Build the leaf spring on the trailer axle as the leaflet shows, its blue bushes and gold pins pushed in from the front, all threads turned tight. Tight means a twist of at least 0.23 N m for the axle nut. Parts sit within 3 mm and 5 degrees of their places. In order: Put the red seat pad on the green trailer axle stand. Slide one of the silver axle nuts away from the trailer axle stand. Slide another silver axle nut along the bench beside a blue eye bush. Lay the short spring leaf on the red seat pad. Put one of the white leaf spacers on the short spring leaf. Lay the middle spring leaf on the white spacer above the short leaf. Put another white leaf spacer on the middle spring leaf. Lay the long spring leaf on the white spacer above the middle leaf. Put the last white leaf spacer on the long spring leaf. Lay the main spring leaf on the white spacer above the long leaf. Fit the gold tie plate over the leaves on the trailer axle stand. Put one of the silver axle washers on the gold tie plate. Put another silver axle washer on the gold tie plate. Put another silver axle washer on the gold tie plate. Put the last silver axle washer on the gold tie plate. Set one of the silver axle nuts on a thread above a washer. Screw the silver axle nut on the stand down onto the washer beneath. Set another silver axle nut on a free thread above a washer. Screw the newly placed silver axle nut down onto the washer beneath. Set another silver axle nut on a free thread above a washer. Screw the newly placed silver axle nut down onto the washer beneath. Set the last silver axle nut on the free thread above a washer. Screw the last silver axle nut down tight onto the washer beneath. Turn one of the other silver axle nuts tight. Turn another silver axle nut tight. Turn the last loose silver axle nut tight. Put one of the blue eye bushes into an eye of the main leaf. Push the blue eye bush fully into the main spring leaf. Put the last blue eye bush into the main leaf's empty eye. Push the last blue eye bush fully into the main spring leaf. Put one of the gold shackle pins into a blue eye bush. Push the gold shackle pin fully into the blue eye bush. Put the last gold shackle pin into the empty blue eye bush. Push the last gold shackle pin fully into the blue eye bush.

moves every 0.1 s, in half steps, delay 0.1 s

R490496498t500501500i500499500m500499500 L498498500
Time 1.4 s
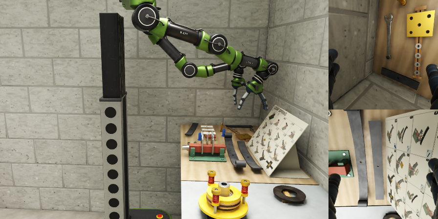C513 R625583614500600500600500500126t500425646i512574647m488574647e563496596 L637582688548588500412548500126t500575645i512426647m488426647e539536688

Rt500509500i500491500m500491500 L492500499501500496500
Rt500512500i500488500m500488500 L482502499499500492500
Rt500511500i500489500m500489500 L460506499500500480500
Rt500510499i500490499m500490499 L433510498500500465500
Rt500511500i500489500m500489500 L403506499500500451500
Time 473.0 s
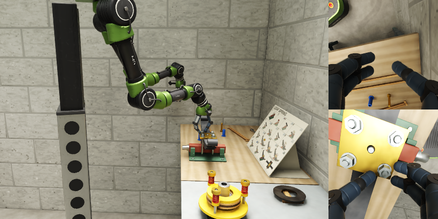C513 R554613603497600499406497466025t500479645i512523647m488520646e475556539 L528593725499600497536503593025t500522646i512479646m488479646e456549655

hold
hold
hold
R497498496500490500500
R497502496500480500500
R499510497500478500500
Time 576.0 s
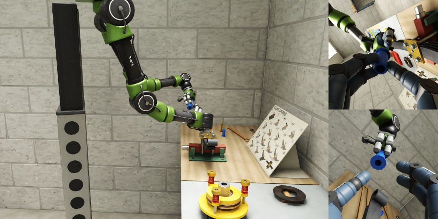C513 R540589619502477597564425481039t500472646i512527647m488527647e476558529 L540585639495526404553582520009t500513645i512485646m488487646e458551646

hold
hold
hold
hold
hold
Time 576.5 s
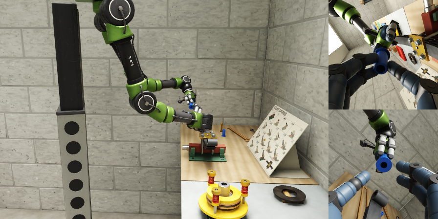C513 R540589618501476597564426480039t500472646i512527647m488527647e476557529 L541584638497520402551585515010t500513645i512485646m488487646e459550647

R496498513504506502500
R492496530507512504500
R490492542508512502500
R493488546
R498488539
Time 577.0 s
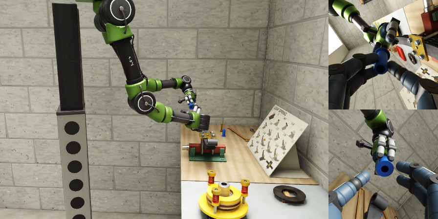C513 R540588623507472596564427475039t500472646i512527647m488527647e475558530 L541584638497520402551585516010t500513645i512485646m488487646e459550647

R502488532
R501492521
hold
hold
Rt500505500i500495500m500496500
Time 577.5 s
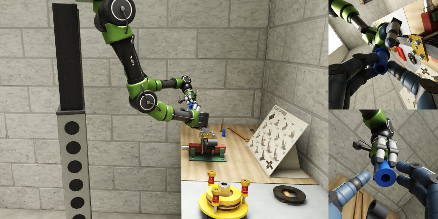C513 R540587629507472596563427474039t500472646i512527647m488527647e476557532 L541584638497520402551585516010t500513645i512485646m488487646e459550647

Ri500494500m500495500
Rt500505500i500494500m500495500
Rt500505500i500494500m500495500
Rt500505500i500494500m500495500
Rt500505500i500494500m500495500
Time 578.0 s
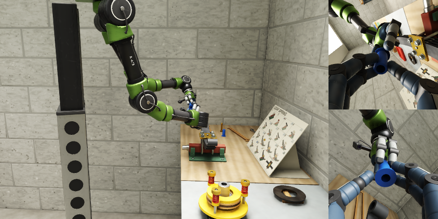C513 R540587629507472596563427474025t500478646i512520647m488521647e476557532 L541584638497520402551585516010t500513645i512485646m488487646e459550647

Rt500505500i500494500m500495500
Rt500505500i500494500m500495500
Rt500505500i500499499m500495500
Rt500500499m500495500
Rt500502499i500496499m500499500
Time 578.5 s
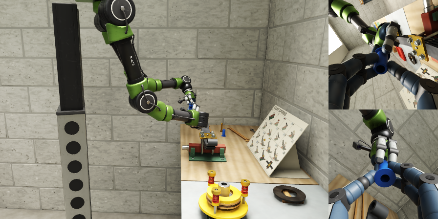C513 R540587629507472596563427474014t500484646i512516647m488515647e476557532 L541584638497520402551585516010t500513645i512485646m488487646e459550647

Rt500510496i500490497m500494497
Rt500518493i500484495m500489495
Rt500522489i500481492m500485493
Rt500520490 Li500509497m500508497
Rt500519491 Lt500490496i500510496m500509496
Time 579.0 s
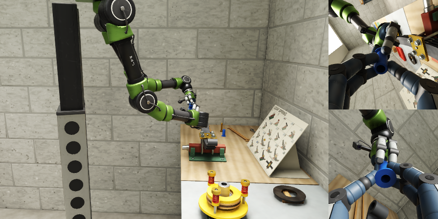C513 R540587629507472596563427474009t500487644i512514647m488512646e476557532 L541584638497520402551585516010t500513645i512485646m488487646e459550647

Ri500481492 Lt500489495i500511496m500510496
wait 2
Lt500494498i500505498m500505498
Lt500500501i500500501m500500501
Lt500502500i500498500m500498500
Lt500502500i500497500m500497500
Lt500503499i500496499m500496499
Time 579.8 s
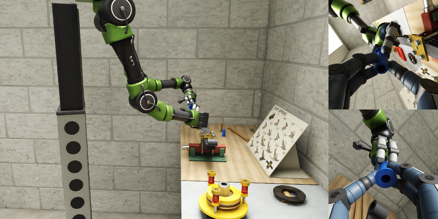C513 R540587629507472596563427474009t500487644i512514647m488512645e476557532 L541584638497520402551585516013t500515646i512484647m488486647e459550647

Lt500509500i500492500m500492500
Lt500510500m500491500
Lt500507500
hold
Lt500501500m500499500
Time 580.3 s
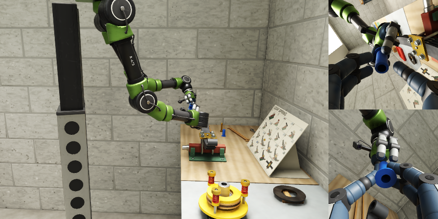C513 R540587629507472596563427474008t500487644i512514647m488512645e476557532 L541584638497520402551585516031t500525646i512476646m488477646e459550647

R497498496 L498498499
R498500495 L499498502
R496492489 L499496511
R496480480 L500494522
R495458478 L498492530
R496432480 L498492530
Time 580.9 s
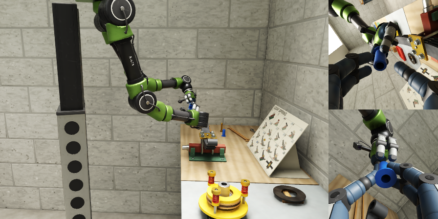C513 R540586627507472596563427474008t500487644i512514647m488512645e475558531 L541584640497520402551585516033t500525645i512476646m488476646e460550648

R497430487502500501500 L498494521
R497450492
L495496502504500497500
L487498496509498496500
L467498490520498492500
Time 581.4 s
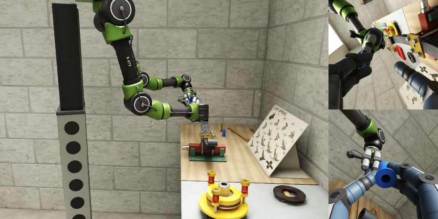C513 R539575625508472596564428474008t500487644i512514647m488512645e471559528 L541583644497520402551584516033t500525645i512476646m488476646e461548650

L442500482533496487500
L417498474547496481500
R496498498 L396498466561494477500
L379498460570494472500
L367500454580494468500
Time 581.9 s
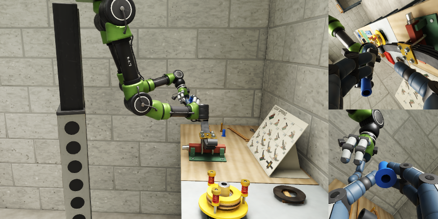C513 R539575625507472596564428474008t500487644i512514647m488512645e471559528 L530584641503544410558572538033t500525645i512476646m488476646e444557639

Rt500517492i500480491m500487495 L359500452583494468500
L359500452584494466500
L376496461572494471500
L405496471555496478500
L441496484534498486500
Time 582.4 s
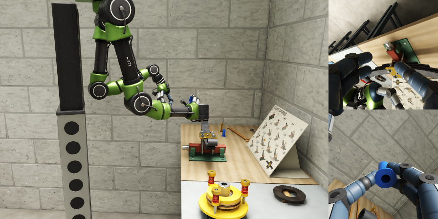C513 R539575625507471596564428473008t500487644i512513647m488512645e471559529 L502586633522584450567525570033t500525645i512476646m488476646e401559617

L472500493
hold
hold
hold
hold
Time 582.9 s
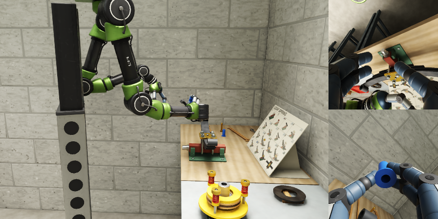C513 R540575625508472596564428473008t500487644i512513647m488512645e472559529 L495586631527589463567510574033t500525645i512476646m488476646e387554615

hold
hold
hold
R497498501 L498500499
hold
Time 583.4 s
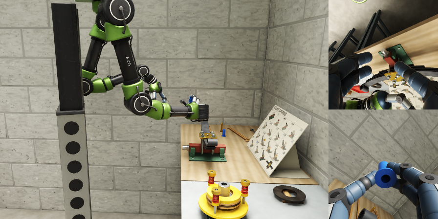C513 R539575625508472596564428473008t500487644i512513647m488512645e471559529 L495586631527589463567510574033t500525645i512476646m488476646e387554615

hold
L496498498
hold
hold
B500501500
B503505504
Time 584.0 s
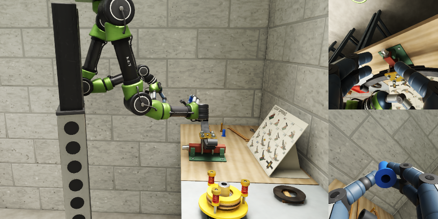C513 R539575625508472596564428473008t500487644i512513647m488512645e471559529 L495586631527589463567510573033t500525645i512476646m488476646e387554615

B508514510
B513524517
B518535523
B523544529
B527551534
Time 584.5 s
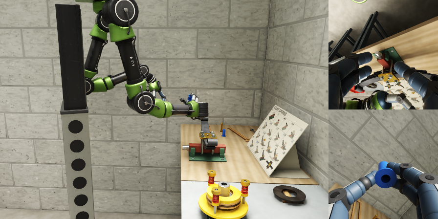C513 R538575638504471596565428476008t500487644i512513647m488512645e475559541 L494585643529589465564509576033t500525645i512476646m488476646e387554623

B529557538
R498500499 B530561541
B531563542
L494498498 B531562542
B530560541
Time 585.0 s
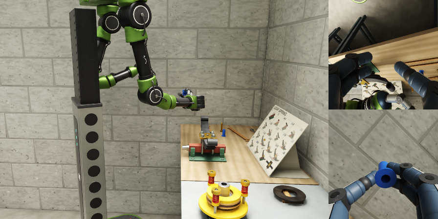C513 R532575688490472595568428485008t500487644i512513647m488512645e482559581 L488586686533589468553510584033t500525645i512476646m488476646e384554651

B529557539
B526552536
B523545531
B519537525
B515527518
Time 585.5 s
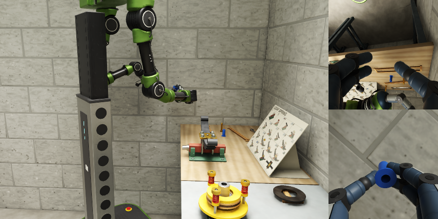C513 R519576734478472593569428495008t500487644i512513647m488512645e484559620 L475586726537589473541510591033t500525645i512476646m488476646e378554676

B509517512
hold
hold
hold
hold
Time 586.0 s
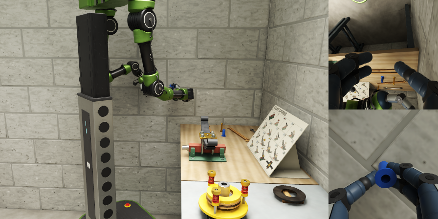C513 R515575746474472592569428497008t500487644i512513647m488512645e484559632 L471586737538589474538510592033t500525645i512476646m488476646e375554684

hold
hold
hold
hold
hold
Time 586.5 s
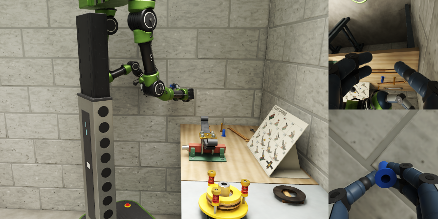C513 R515576746474472592569428497008t500487644i512513647m488512645e484559632 L471586737538589475538510592033t500525645i512476646m488476646e375554684

Rt500517493i500479490
hold
hold
R500500497500502500500
R502500484497508497500
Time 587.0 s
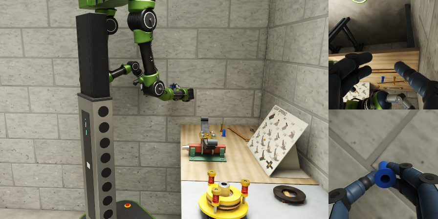C513 R515575745474472592569428497008t500486645i512513646m488511645e484559632 L471586736538589475538510592033t500525645i512476646m488476646e375554684

R507502463493520496500
R513510424483540491500
R521516386475562485500
R529522356468578481500
R532522342464588479500
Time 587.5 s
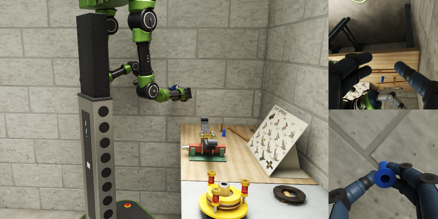C513 R518578736491480598564424490008t500486645i512513646m488511645e473561620 L471586736538589475538510592033t500525645i512476646m488476646e375554684

R537528341464590479500
R538534343464592479500
R538540351467588479500
R535542362469582479500
R530540378472572482500
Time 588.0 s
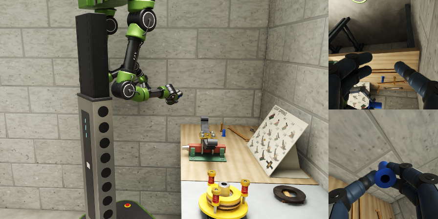C513 R527585703551503586541411479008t500486645i512513646m488511645e445554592 L471586736538589475538510592033t500525645i512476646m488476646e375554684

R527540395476562484500
R525540404478558485500
R525544407478556485500
R528552399475562485500
R534560388472570482500
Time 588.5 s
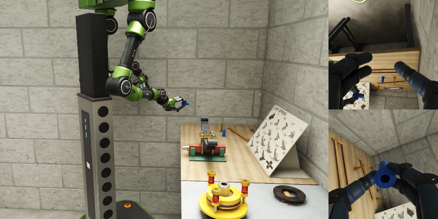C513 R533594680584509553521404482008t500486645i512513646m488511645e444549578 L471586736538589475538510592033t500525645i512476646m488476646e375554684

R537568379471576481500
R538566381471576481500
R531556402475562482500
R522540430480546488500
R509524461489526494500
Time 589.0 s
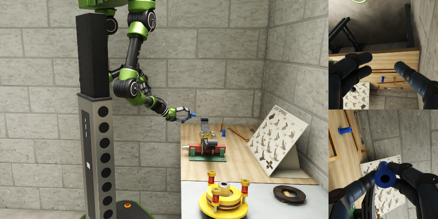C513 R541606655600503506503400495008t500486645i512513646m488511645e453552579 L471586736538589475538510592033t500525645i512476646m488476646e375554684

R505512482494514497500
hold
hold
hold
hold
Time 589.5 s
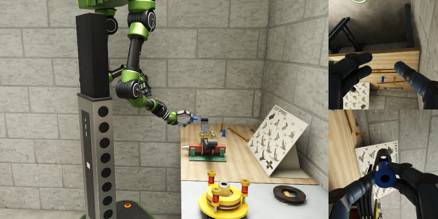C513 R542609649600499494499400500008t500486645i512513646m488511645e454553583 L471586736538589475538510592033t500525645i512476646m488476646e375554684

hold
R500502503
hold
R501502501t500518492i500480491m500489496
hold
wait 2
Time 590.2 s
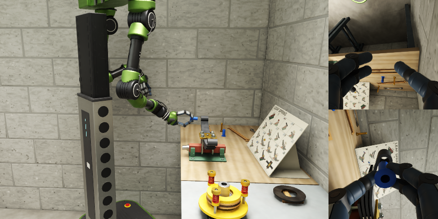C513 R543610650600500494500400500008t500487645i512513646m488511645e455554583 L471586736538589475538510592033t500525645i512476646m488476646e375554684

R507500499500498497500
R514500498500496494500
R524500496499494493500
R530500497500494494500
R528500498
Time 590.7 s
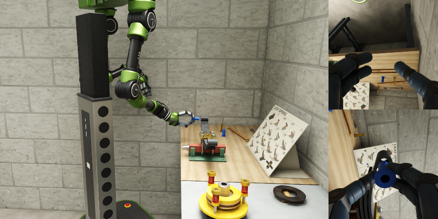C513 R545610649600497496497400500008t500487645i512513646m488511645e453554584 L471586736538589475538510592033t500525645i512476646m488476646e375554684

R520500498
R510500499
hold
hold
hold
R510500499
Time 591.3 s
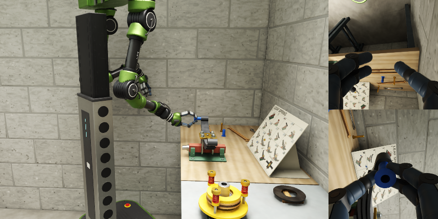C513 R549610649600496498496400500008t500487645i512513646m488511645e451554587 L471586736538589475538510592033t500525645i512476646m488476646e375554684

R518500499
R528500498
R528500498t500514494i500485493m500491496
R521500499t500505498i500495498m500497499
Rt500499500i500501500m500501500
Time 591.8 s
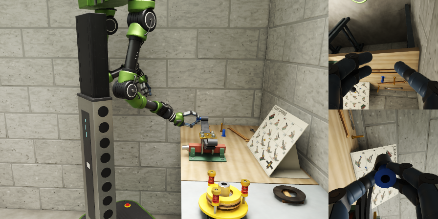C513 R553610649600496498496400500009t500486645i512513646m488511646e449555590 L471586736538589475538510592033t500525645i512476646m488476646e375554684

R504500499t500498500i500502500m500502500
Rt500496500i500502500m500503500
Rt500495500i500503500m500504500
Rt500488501i500510500m500511501
Rt500487501
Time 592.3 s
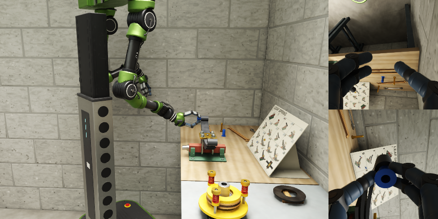C513 R554610649600496498496400500017t500483644i512517647m488516646e449555591 L471586736538589475538510592033t500525645i512476646m488476646e375554684

Rt500492501i500506500
Rt500498500
hold
Rt500501500
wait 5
R494500500
R487500501
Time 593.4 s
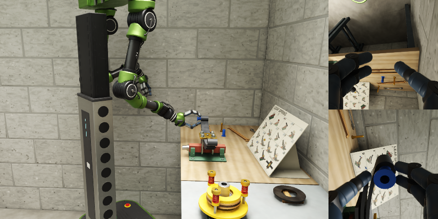C513 R554610649600496498496400500034t500474645i512525647m488525647e449555591 L471586736538589475538510592033t500525645i512476646m488476646e375554684

R470500501
R459496500
R459484500
R473470501
R497472500
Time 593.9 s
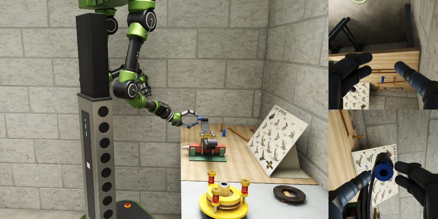C513 R548609649600496498496400500034t500474645i512525647m488525647e450554586 L471586736538589475538510592033t500525645i512476646m488476646e375554684

R516482499
R528492498
R531496498
R526500498
R518500499
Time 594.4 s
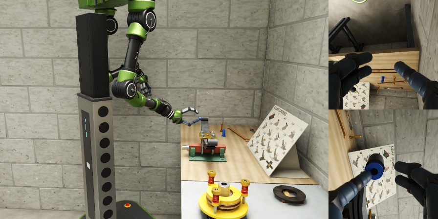C513 R551606649600496498496400500034t500474645i512525647m488525647e449554587 L471586736538589475538510592033t500525645i512476646m488476646e375554684

R510500499
hold
hold
hold
R493498501
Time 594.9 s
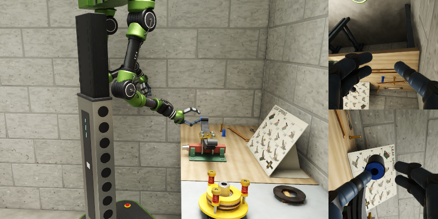C513 R553606649600496498496400500034t500474645i512525647m488525647e448554589 L471586736538589475538510592033t500525645i512476646m488476646e375554684

R477494502
R455476502
R439454503
R443434501
R460430502
